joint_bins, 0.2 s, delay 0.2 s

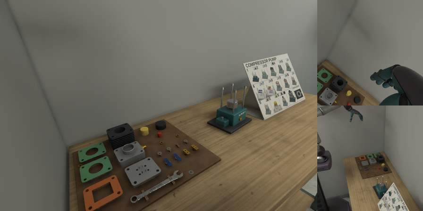R joints -16 -1 7 79 -12 67 20, 484 157 631, 0 0 -100, 100 8 0, 96, tips 15 -12 123, 21 106 124, 4 106 125, -13 107 122, -28 104 102. Torso joints 844. Base. Camera 177 278 417, 82 -41 -40, -48 -87 -9

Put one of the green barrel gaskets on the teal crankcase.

126 128 126 129 128 128 128 255 128 128 128 128 128 128 128 128 128 128 128 128 128 128 128 114 128 128 128
